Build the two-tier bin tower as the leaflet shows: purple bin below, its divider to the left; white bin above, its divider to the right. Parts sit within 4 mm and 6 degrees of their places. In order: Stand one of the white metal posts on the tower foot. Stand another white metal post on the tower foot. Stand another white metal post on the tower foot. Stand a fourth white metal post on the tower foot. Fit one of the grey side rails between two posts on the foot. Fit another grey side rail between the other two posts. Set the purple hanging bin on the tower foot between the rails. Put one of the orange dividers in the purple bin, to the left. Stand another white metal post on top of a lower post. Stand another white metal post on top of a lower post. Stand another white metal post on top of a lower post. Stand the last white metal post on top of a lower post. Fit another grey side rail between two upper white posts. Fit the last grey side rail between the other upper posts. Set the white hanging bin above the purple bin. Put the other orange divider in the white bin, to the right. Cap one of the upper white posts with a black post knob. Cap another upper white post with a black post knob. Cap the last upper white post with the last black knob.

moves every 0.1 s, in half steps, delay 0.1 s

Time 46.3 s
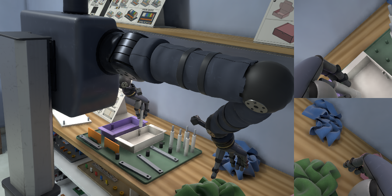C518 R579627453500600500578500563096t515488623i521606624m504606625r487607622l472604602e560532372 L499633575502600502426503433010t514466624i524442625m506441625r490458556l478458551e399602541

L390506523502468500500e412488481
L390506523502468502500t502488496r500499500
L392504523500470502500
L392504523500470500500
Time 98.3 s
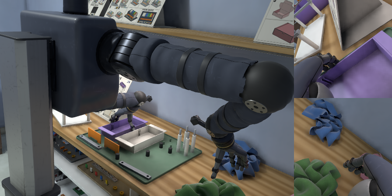C518 R579627453500600500578500563096t515488623i521606624m504606625r487607622l472604602e560532372 L483656590500600500575500434096t515526615i521381616m504380617r487380613l471384593e433605532

Li500502501m500501501r500503502l500502502
Lt500502499i500503502m500502501
Lt500496503i501506504m500505504r500504503l500505504
Lm500505504r500504503l500505504
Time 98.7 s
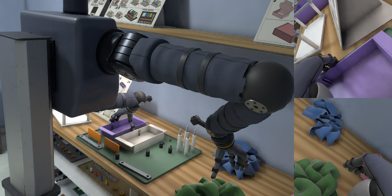C518 R578627453500600500578500563096t515488623i521606624m504606625r487607622l472604602e560532372 L483656590500600500575500434096t515526615i521384618m504382619r488383615l472386595e433605532

Li500506504m500505504r500504503l500505504
Lt500497501i500501500m500506503r500505503l500505503
Lt500496502i500501500m500507503r500505503l500504503
Lm500507503r500505503l500506504
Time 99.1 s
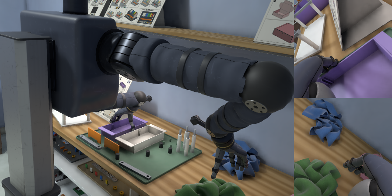C518 R578627453500600500578500563096t515488623i521606624m504606625r487607622l472604602e560532372 L483656590500600500575500434096t515520618i521387620m504390623r488389619l472393600e433605532

Lt500497502m500506502r500505502l500504503
Lt500496502i500501500m500501500r500504501l501501501
Lt500487503i500506502m500503500l501501501
Lt500475505i499512504m500507501l500501501
Lt500469505i499516505m500511502r500503501l500502501
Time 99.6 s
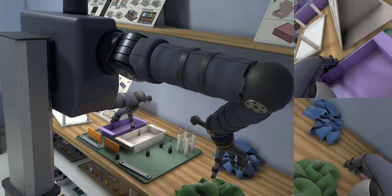C518 R578627453500600500578500563096t515488623i521606624m504606625r487607622l472604602e560532372 L483656590500600500575500434096t515515621i521388620m504391624r488392620l472394601e433605532

Lt499473504m500513502r500506502l500503502
Ll500503502
Ll500503502
Li500515504r501506502l500502501
hold
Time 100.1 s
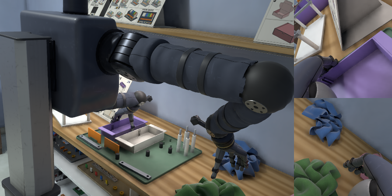C518 R579627453500600500578500563096t515488623i521606624m504606625r487607622l472604602e560532372 L484656590499600500575501433096t516514622i521390621m504391625r487391621l472395602e433605532

hold
Lt498474503r501508502
L498502502
L498480502500506498500
L498452502500516500500
L496426504500526500500t494477502i501517505m501516501r501510503l499500500
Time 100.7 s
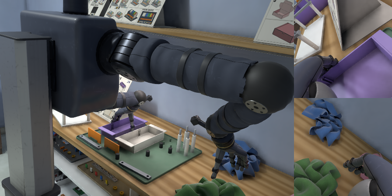C518 R579627453500600500578500563096t515488623i521606624m504606625r487607622l472604602e560532372 L483653590500600500572500431096t518512623i521388620m504389625r487390620l472396603e431606533

L488414506500532500500
L476414510500536500500e446494531
L464420516500538500500t492477502i501518506r501511503l499499500e436490535
L450430524500538500500e426488535
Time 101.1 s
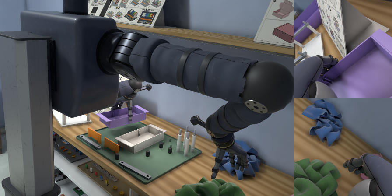C518 R579627453500600500578500563096t515488623i521606624m504606625r487607622l472604602e560532372 L480635592500600500553500415096t518512623i521388620m504389624r488390620l472396603e419605539

L438442531500536500500t491478502r501512503l499501500e418486531
L428454533500536500500i501519506l500501500e408482525
L424464535500536500500e402476519
L422470537500536500500l500498499
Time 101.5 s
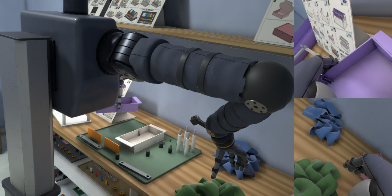C518 R579627453500600500578500563096t515488623i521606624m504606625r487607622l472604602e560532372 L466623598500600500527500404096t515512622i522388620m504390624r488389620l472395601e400601544

L422472537500536500500
L420472537500538500500
L420472537500538500500t496478502l500501501
L420472537500536500500
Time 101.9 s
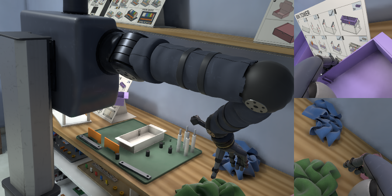C518 R579627453500600500578500563096t515488623i521606624m504606625r487607622l472604602e560532372 L449617607500600500499500400096t514512622i522388620m504390624r488390620l472393601e378592545

L422472537500536500500
L422472537500536500500t497479502i499518505r500513503l500503502
L422472537500536500500
L422472537500536500500
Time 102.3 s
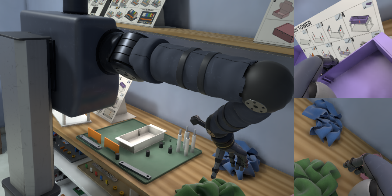C518 R578627453500600500578500563096t515488623i521606624m504606625r487607622l472604602e560532372 L432612615500600500471500404096t514512622i522388620m504390624r488390620l472395602e360579544

L420472539500536500500
L420472539500536500500
L422476537500536500500
L422492537500536500500t495480502i500519505m501517502
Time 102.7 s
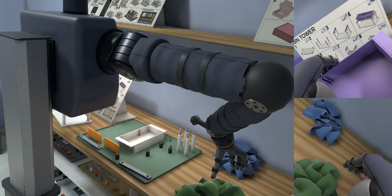C518 R578627453500600500578500563096t515488623i521606624m504606625r487607622l472604602e560532372 L415606623500600500446500416096t515512622i521388620m504390624r487390620l471395602e351569542

L424512535500536500500
L438540529500538500500
L458566520502538502500
L478574510502532502500
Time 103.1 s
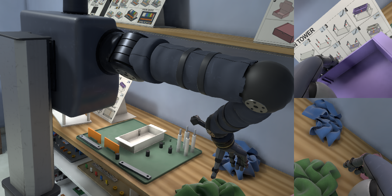C518 R578627453500600500578500563096t515488623i521606624m504606625r487607622l472604602e560532372 L400611630501600500425500434096t515513622i521389620m504390624r487390620l472396602e352569543

L492566504500524500500
L498542500500514500500
hold
hold
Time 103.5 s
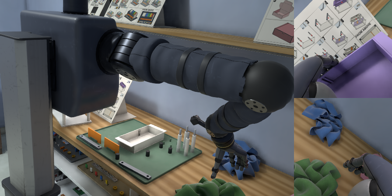C518 R578627454500600500578500563096t515488623i521606624m504606625r487607622l472604602e560532372 L398623631500600500416500446096t515513622i521389620m504390624r487390620l472396602e355572545

hold
Lt495481502r501513503l501500500
hold
L500504500
L502514500500502500500
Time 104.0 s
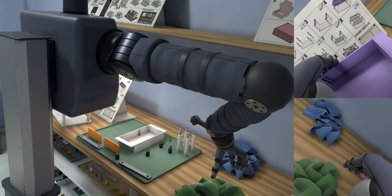C518 R578627453500600500578500563096t515488623i521606624m504606625r487607622l472604602e560532372 L398623631500600500416500446096t515513622i521389620m504390624r488390620l472395602e355572544

L502526498498504498500
L502534498
L500538500498502500500
L500538500
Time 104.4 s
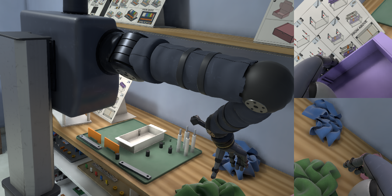C518 R578627453500600500578500563096t515488623i521606624m504606625r487607622l472604602e560532372 L399629631501600499415500448096t515513622i521389620m504390624r488390620l472395602e358575545

L500536500
L500532498m501517502r501514504l499500500
L500524500
L500516500
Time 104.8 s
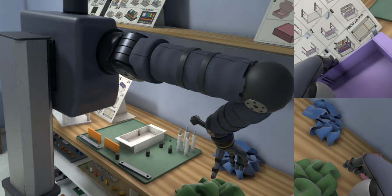C518 R578627453500600500578500563096t515488623i521606624m504606625r487607622l472604602e560532372 L399637631501600498414500448096t515513622i521389620m504390625r488390621l472395602e361578545

L500510500t496480502r501516504
hold
L500502498
hold
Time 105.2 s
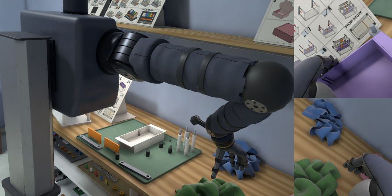C518 R578627453500600500578500563096t515488623i521606624m504606625r487607622l472604602e560532372 L399639631501600499415500448096t516513622i521389620m504390625r488390621l472396602e361579545

hold
Lt497489502i500511504m501510502r500509502
Lt499498501i500502501m500502501r500502501
Lt500501500i500499499m500499499r500499499
Lt500501500i500498498m500498498r500498499l500498499
Lt501500500i500497497m500496497r500496498l500496497
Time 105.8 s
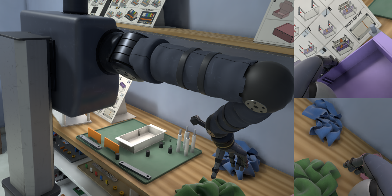C518 R578627453500600500578500563096t515488623i521606624m504606625r487607622l472604602e560532372 L399639631501600499415500448096t516517621i521387620m504389624r488389620l472396602e361579545

Lt500503499i500493496m500494496r500496497l500495497
Lt500511493i500485489m500488491r500488491l500490492
Lt502512491i500488491m500492494r500494495l501489491
Lt501507494i500494496m500497497r500495496l501494495
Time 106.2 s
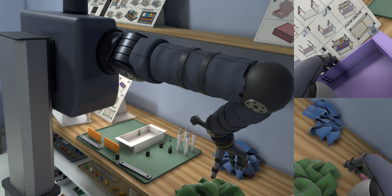C518 R578627453500600500578500563096t515488623i521606624m504606625r487607622l472604602e560532372 L398639630501600499415500448096t516524618i521376612m504380617r487381614l472389598e361579545

Lt499500499i500502502l500496496
Li500505505m500502501l499497497
Li500506505
Lt499499500i500505504r500501500l499497497
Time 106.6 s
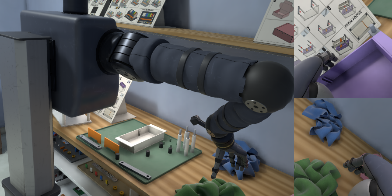C518 R578627453500600500578500563096t515488623i521606624m504606625r487607622l472604602e560532372 L399639630501600499415500448096t516527615i521376613m504379616r487379612l473386595e361579545

Ll499497497
hold
L500498500
L500488500
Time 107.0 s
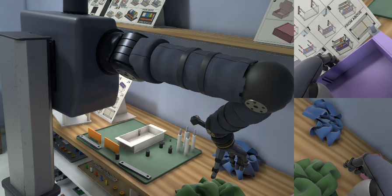C518 R578627453500600500578500563096t515488623i521606624m504606625r487607622l472604602e560532372 L399639631501600499415500448096t515526615i521380616m504380617r487380612l473386595e361579545

L500464500
L510448492500498500500
L536454474500492500500
L560472457500490500500
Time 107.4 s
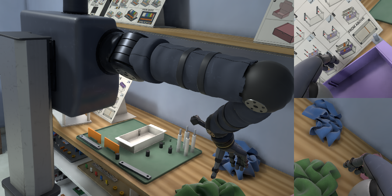C518 R578627453500600500578500563096t515488623i521606624m504606625r487607622l472604602e560532372 L402630628501600499416500446096t515526615i521380616m504380617r487380612l473386595e357576543

L573494445500490500500
L579508441500488500500
L581516441500488500500
L579516437500490500500
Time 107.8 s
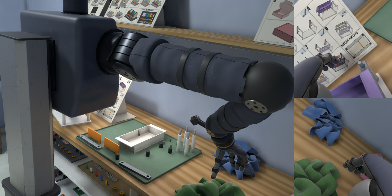C518 R578627453500600500578500563096t515488623i521606624m504606625r487607622l472604602e560532372 L419631616500600499421499439096t515526615i521380616m504380617r487380612l473386595e355579537

L573514431500490500500
L567514425500488498500
L561514421500488498500
L555514417500490500500
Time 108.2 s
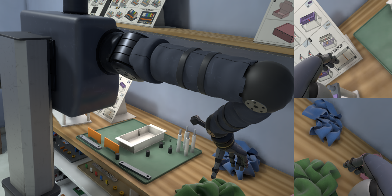C518 R578627453500600500578500563096t515488623i521606624m504606625r487607622l472604602e560532372 L434634600500600500426500432096t515526615i521380616m504380617r487380612l473386595e357586530

L547514412500490500500
L539516408500492500500
L533514406
L529514406500498502500
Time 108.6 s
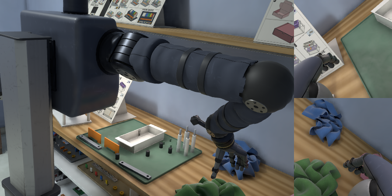C518 R578627453500600500578500563096t515488623i521606624m504606625r487607622l472604602e560532372 L443637580501600500430500428096t515526615i521380616m504380617r487380612l473386595e359593518

L527514404
L525520414e513524432
L519530436
L514530460
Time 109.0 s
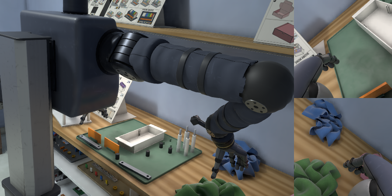C518 R578627453500600500578500563096t515488623i521606624m504606625r487607622l472604602e560532372 L448641562500600500431500428096t515526615i521380616m504380617r487380612l473386595e362598504

L506518482
L500506496
hold
hold
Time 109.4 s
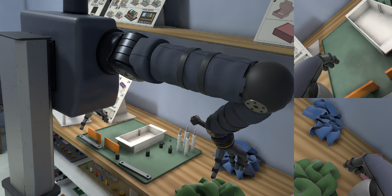C518 R578627453500600500578500563096t515488623i521606624m504606625r487607622l472604602e560532372 L449644560500600500431500428096t515526615i521380616m504380617r487380612l473386595e363599502

hold
Lt500498502i500503502m500501501r500505502l499497498
Lt502494505i501508506m501506504r500535505l500512508
Lt500489507i502511508m502510507r501570486l504549510
Lt501489506i503507505m502512507r502569461l507573486
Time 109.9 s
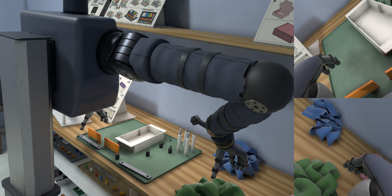C518 R578627453500600500578500563096t515488623i521606624m504606625r487607622l472604602e560532372 L449644560500600500431500428096t516521619i522386621m505385621r487418616l473403604e363599502

Lt502492504i501508504r502541453l505559459
Lt500496502r501513471l503527458
Li500503501r501502490l501504479
Lr501500497
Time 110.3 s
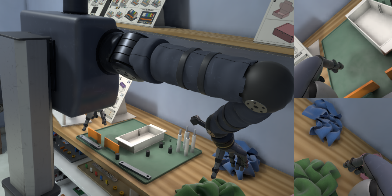C518 R578627453500600500578500563096t515488623i521606624m504606625r487607622l472604602e560532372 L449644560500600500431500428096t516513623i523396625m506393625r489460571l478462563e363599502

L500502500t499493501i500507500m500507500r501500495l501499496
L500510500t499485501i500511500m500513500
L500518500t500484501i500511500m500513500
L500520500t500487500i500511500m500513500
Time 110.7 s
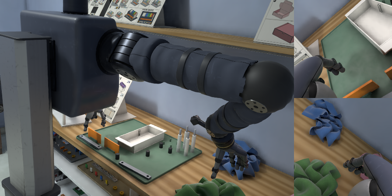C518 R578627453500600500578500563096t515488623i521606624m504606625r487607622l472604602e560532372 L449646560500600500431500428079t515499624i523407625m506405625r490460566l479461560e363599502

L500520502t500487500i500512500m500512500
L500520502t500486500i500512500m500512500
L500520500t500487500i500511500m500512500
L500520500t500489500i500512500m500512500
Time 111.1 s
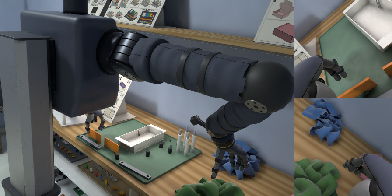C518 R578627453500600500578500563096t515488623i521606624m504606625r487607622l472604602e560532372 L449650560500600500431500428049t515484624i523421625m506419625r490460566l479461559e364600501

L500520500t500491500i500512500m500512500
L500520500t500491500i500511500m500512500
L500518500t500493500i500506500m500505500
L500520500t500497500i500503500m500505500
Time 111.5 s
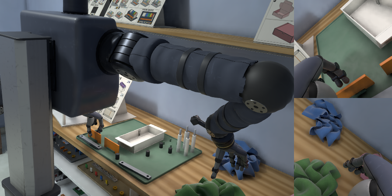C518 R578627453500600500578500563096t515488623i521606624m504606625r487607622l472604602e560532372 L449654560499600500431500428024t515473624i523434626m506433625r490460566l479461559e364600500

L500516500t500501500i500502500m500501500
L500508500t500495499i500504499m500504499r500500499l500500499
Lt500499500i500501500m500501500r499500500l500501500
Lt500494499i500502499m500502499r500500499l500500499
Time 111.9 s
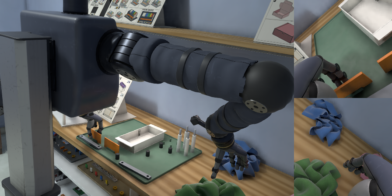C518 R578627453500600500578500563096t515488623i521606624m504606625r487607622l472604602e560532372 L449657560500600500431500428018t515470624i523438625m506436625r490460566l479461559e365601500

Lt500501500i500498500m500499500r500500501l500500501
Lt500497500i500504500m500504500
Lt500498501i500503501m500503501
Li500504500m500504500
Lt500496500i500505500m500504500
